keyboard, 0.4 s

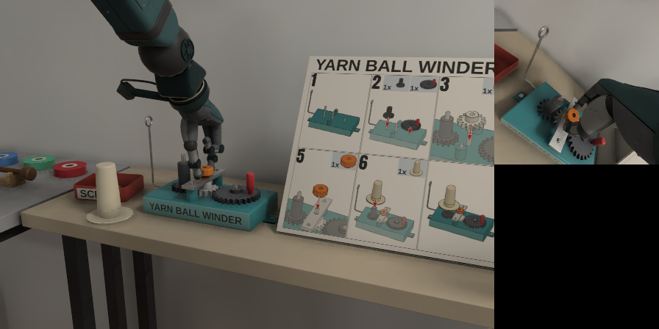R -78 242 842, 1 100 1, 44 -1 90, 17, tips 15 25 124, 15 69 125, 6 44 70. Base. Camera 1062, 0 27 96, 100 2 0

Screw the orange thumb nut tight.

> x7 thumb -20 8 0 index 19 -7 0
